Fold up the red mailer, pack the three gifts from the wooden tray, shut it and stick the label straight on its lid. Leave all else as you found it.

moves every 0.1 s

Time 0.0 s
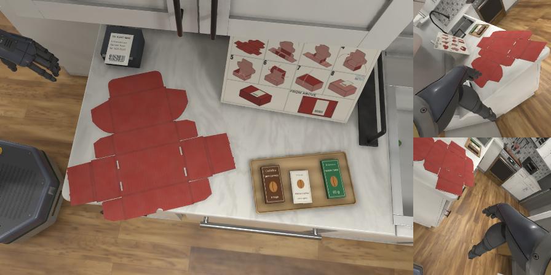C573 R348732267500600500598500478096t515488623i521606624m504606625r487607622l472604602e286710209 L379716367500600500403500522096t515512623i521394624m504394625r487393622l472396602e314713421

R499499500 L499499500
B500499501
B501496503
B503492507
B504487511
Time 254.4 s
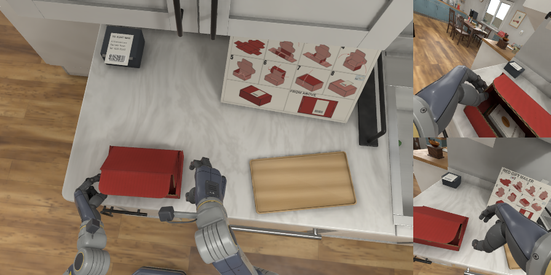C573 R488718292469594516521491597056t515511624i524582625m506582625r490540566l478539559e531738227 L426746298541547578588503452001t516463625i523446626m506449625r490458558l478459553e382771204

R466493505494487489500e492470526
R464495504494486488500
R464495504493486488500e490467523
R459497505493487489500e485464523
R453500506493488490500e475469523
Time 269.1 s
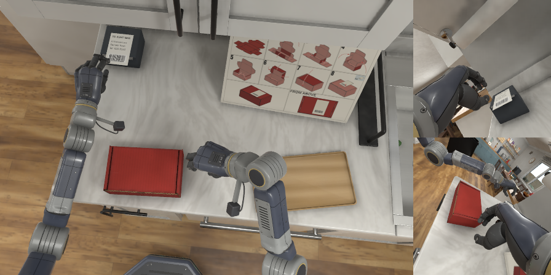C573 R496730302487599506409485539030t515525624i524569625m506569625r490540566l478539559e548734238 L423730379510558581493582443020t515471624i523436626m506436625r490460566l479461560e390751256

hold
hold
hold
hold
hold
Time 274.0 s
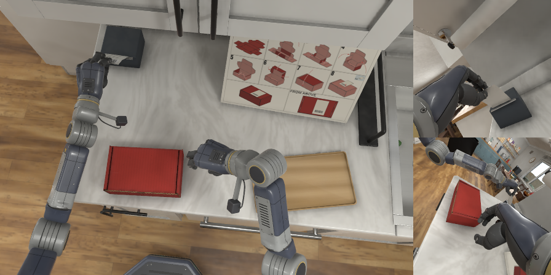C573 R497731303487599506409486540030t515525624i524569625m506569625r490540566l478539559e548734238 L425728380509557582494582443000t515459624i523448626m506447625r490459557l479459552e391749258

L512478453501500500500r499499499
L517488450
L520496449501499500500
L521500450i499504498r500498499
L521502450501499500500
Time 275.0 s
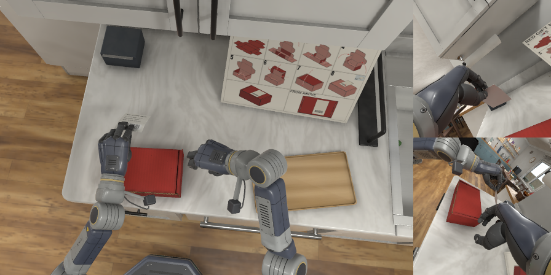C573 R497731303487599506409486539030t515525624i524569625m506569625r490540566l478539559e548734238 L447725326507554584496584446000t515459624i523448625m506447625r490457556l478459551e398769228

L521502450501498500500
L522502450501498500500
L522501450
L516501461501499501500
L507500481
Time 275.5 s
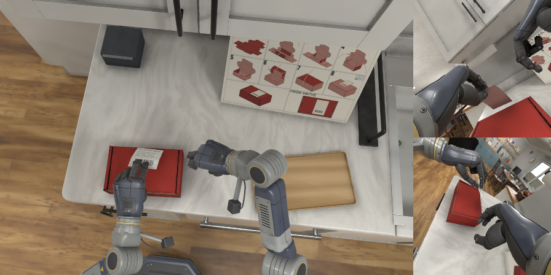C573 R497731303487599506409486539030t515525624i524569625m506569625r490540566l478539559e548734238 L457726302505553584497585447000t515459624i523448625m506447625r490457556l478459551e399772217

hold
hold
hold
hold
hold
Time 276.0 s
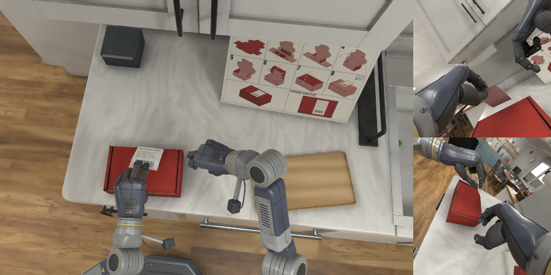C573 R497731303487599506409486539030t515525624i524569625m506569625r490540566l478539559e548734238 L457726302505553584497585447000t515459624i523448625m506447625r490457556l478459551e399772217

L500500500
hold
hold
hold
L500504498500497499500
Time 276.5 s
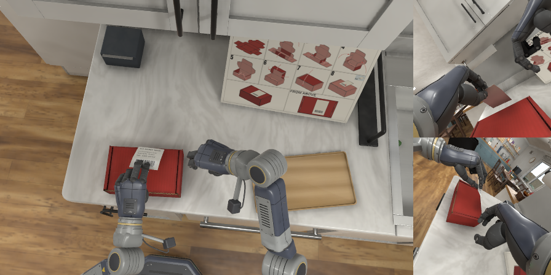C573 R497731303487599506409486540030t515525624i524569625m506569625r490540566l478539559e548734238 L457726302504553585497585447000t515459624i523448625m506447625r490457556l478459551e399772217

L501507496500495498500
L502508496501496498500
R496500501 L501509497
R477504509499497498500 L499511494
R457509517499493495500 L498512490
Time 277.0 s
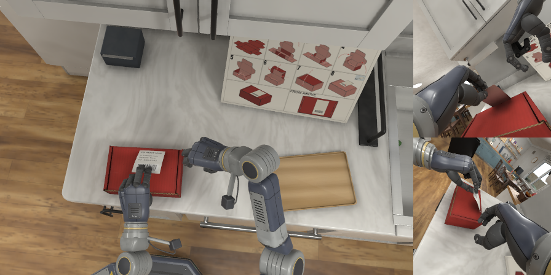C573 R491733306488599504408488537030t515525624i524569625m506569625r490540566l478539559e546733241 L458732300501553585501585447000t515459624i523448625m506447625r490457556l478459551e399772215

R448511521499491494500 L497513489
R448511522498492494500 L498514489
R448511519499493495500e468483527 L499515490
R450513513500494496500e469487521 L499515491
R460517503500496497500e476498511 L500516492
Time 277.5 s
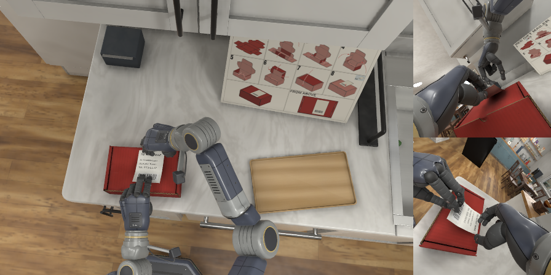C573 R464740316498600500403498523030t515525624i524569625m506569625r490540566l478539559e529725256 L457740295502553585501585447000t515459624i523448625m506447625r490457556l478459551e395773206

R471520495e486508502 L500515493
R485520495 L500509496
R496515497
R500509499
Rt500499501
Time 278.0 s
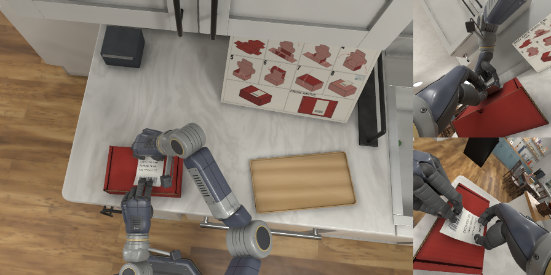C573 R458747315499600501403498523030t515525624i524569625m506569625r490540566l478539559e525728256 L457744294502553585501585447000t515459624i523448625m506447625r490457556l478459551e393773202

hold
hold
hold
Rt499499500 Lt500496499i500503499
R501505499 Lt500499500i500501500m500501500
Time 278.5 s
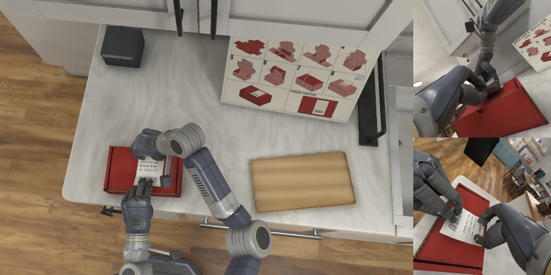C573 R458747315499600501403499523030t515525624i524569625m506569625r490540566l478539559e525728256 L457744294502553585501585447000t515460624i524448625m506447625r490457556l478459551e393773203

Lt500501500i500499500m500499500
Lt500502500i500498500m500497500
Lt500503500i500496500m500496500
Rt499498501 Lt500505500i500495500m500495500
Lt500508500i500492500m500494500r500502504l500500503
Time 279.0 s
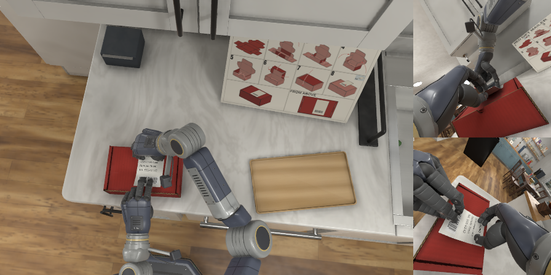C573 R458747315499600501403499523030t515525624i524569625m506569625r490540566l478539559e525728256 L457743294502553585501585447006t514464624i524444625m506442625r490457556l478459551e393773203

Rm500501501 Lt501509500m500495500r500501503l500501503
Lt501508500i500495500r500502507l501502506
Lt501506500r500501504l500501503
Lr500500504l500500503
Lt501501500r500500502l500500502
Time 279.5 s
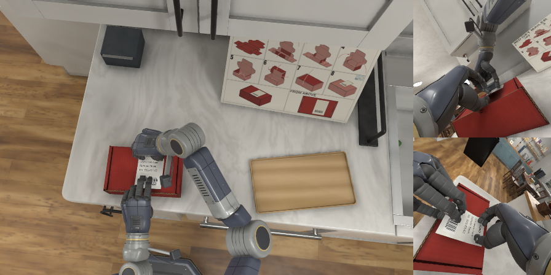C573 R458747315499600501403499523030t515525625i524569625m506569625r490540566l478539559e525728256 L457744294502553585501585447021t515474624i524438625m506438625r490459563l478460557e393773203

Lr500500502
Lt501499500r500500502
R501505499 L500500497t501498500r500500502l500500501
Rm500502500 L500498493t500497501r500501501
Rt498497500 L499496487r500501501
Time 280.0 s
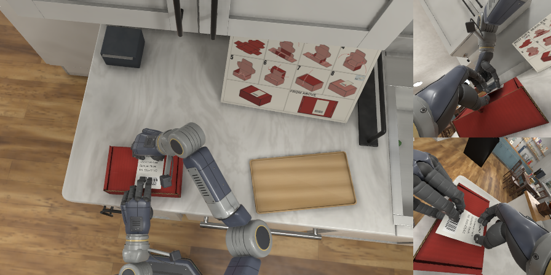C573 R458747315499600501403499523030t517525625i524569625m506569625r490540566l478539559e525728256 L457743293502553585501585447018t516471625i524438625m506438625r490459566l478460559e393773202

L499495481t500498500
L499495479l501501501
L499497487t500498499
hold
Rt497497500m500500501
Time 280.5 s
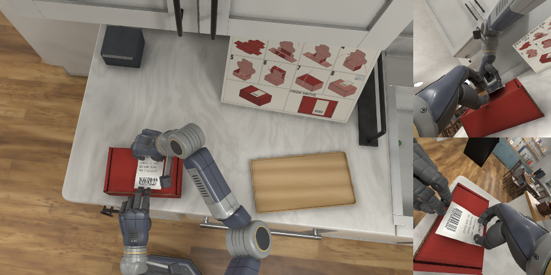C573 R458747315499600501403499523031t516524624i524569625m506570625r490540566l478539559e525728256 L457742286502553585501585447016t516469624i524438625m506438625r490460566l479461560e391773199

hold
Rt496498500
hold
L501500500
L501501500
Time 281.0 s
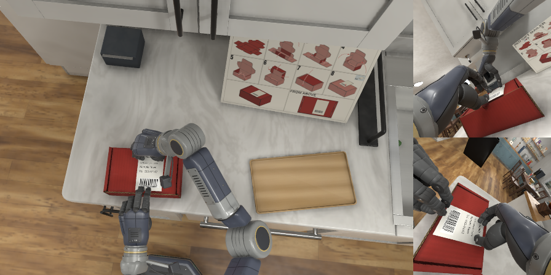C573 R458747315498600501403498523031t515523624i524569625m506569625r490540566l478539559e525728256 L457742286502553585501585447016t516468624i524438625m506438625r490460566l479461560e392773200

Rt497499501
L500500500
hold
Rt498499500
R501502496t498499500 L496495500496502501500
R500495490 L490485500491507502500
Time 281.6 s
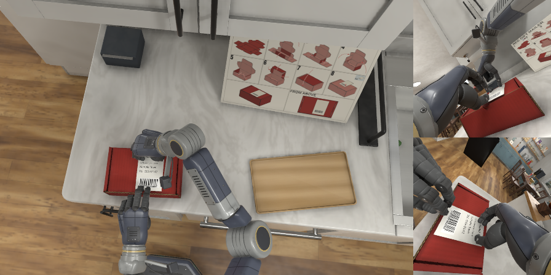C573 R458747314499600501403499523031t513524625i524569625m506570626r490540566l478539559e525729256 L456741287503557582499582443016t516469624i524438625m506438625r490460566l479461560e392773200

R499492481t499499500m501500500 L484478500488512503500
R499494474500499501500t501500500 L478477501488513504500
R499501477t502501500 L474479503488513504500
R499508488m499499500 L470482506488513504500
R500510496 L468485509488513504500
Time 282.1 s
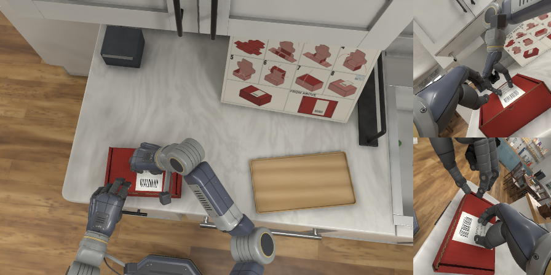C573 R457747305498600501403498522031t514524625i524569625m506569626r490540566l478539559e528733252 L442730289516574565479567429016t516468624i524438625m506438625r490460566l479461560e395773204

R500506499 L466487510489512504500
R500503499 L464488511490512504500
R500497493t501500500 L459490513489512504500
R499491485 L454491516488512504500e477480558
R499492478 L452491517489512503500
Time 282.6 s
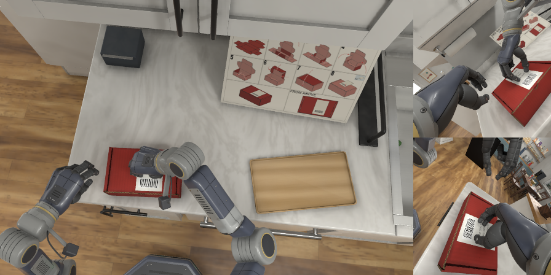C573 R457745301498600500403498522030t515524625i524569625m506569626r490540566l478539559e529734251 L420725297521587544458549424016t516468624i524438625m506438625r490460566l479461560e392767231

R499498475e508505493 L454492515490511503500
R499506482e506506493 L472494508494507502500
R500510492
R501507498 L501500499
R501500499
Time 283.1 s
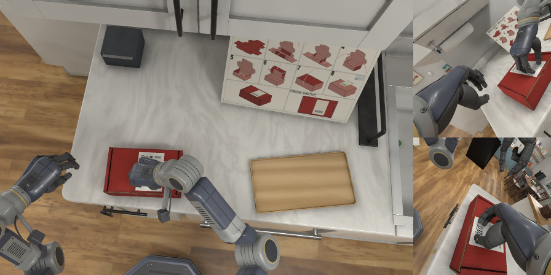C573 R457747295498600501403498522030t515525624i524569625m506569626r490540566l478539559e532737248 L409723300523591536451542424016t516468624i524438625m506438625r490460566l479461560e384761242

R503489499
R508476499500502500500m501501499
R521471499501506501500
R534474499502509503500
R544480499502512505500
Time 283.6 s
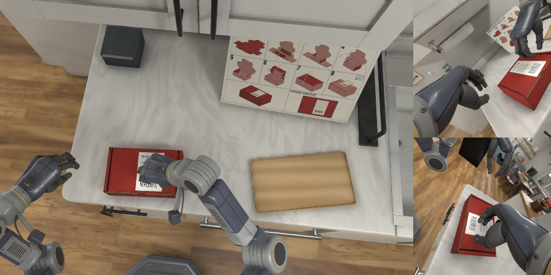C573 R467736295495600503405494532030t515524624i524569625m507570625r490540566l478539559e536734247 L409724300523591536451542424016t516468624i524438625m506438625r490460566l479461560e384761242

R549483499502514505500m500500501
R550485499502515505500e523505478
R549485500502515505500e523503478
R549485499502515504500
R546486499502514504500
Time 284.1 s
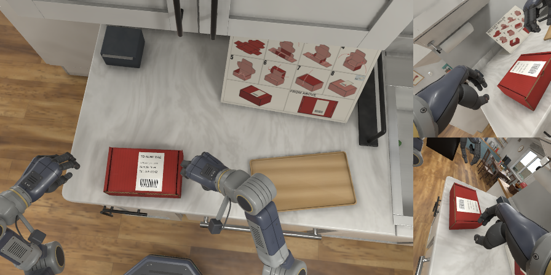C573 R495727295487599510419484557030t515524624i524569625m507570626r490540566l478539559e548738235 L410724300523591536451542424016t516468624i524438625m506438625r490460566l479461560e384761242

R528491499501508502500
R509497499
R499500500500500500500
hold
hold
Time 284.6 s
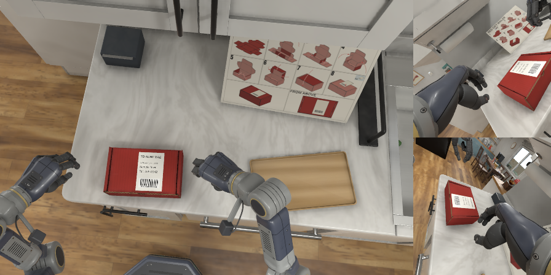C573 R499726295486598511422482561030t515524624i524569625m507570626r490540566l478539559e550738232 L410724300523591536451542424016t516468624i524438625m506438625r490460566l479461560e384761242

hold
R500499498 L500499498
L500499498
hold
hold
hold
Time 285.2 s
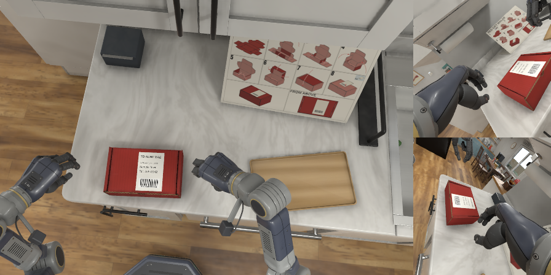C573 R499726295486598511422483561030t515524624i524569625m507570626r490540566l478539559e550738232 L410723300523591536451542424016t516468624i524438625m506438625r490460566l479461560e384761242

hold
hold
hold
hold
hold
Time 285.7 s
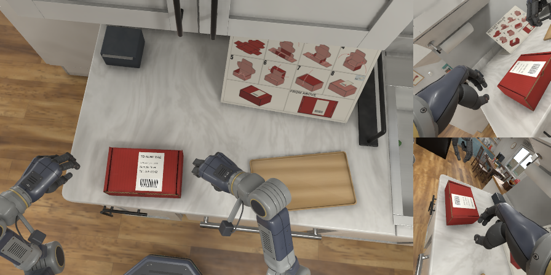C573 R499726295486598511422483561030t515524624i524569625m507570626r490540566l478539559e550738232 L410723300523591536451542424016t516468624i524438625m506438625r490460566l479461560e384761242

done
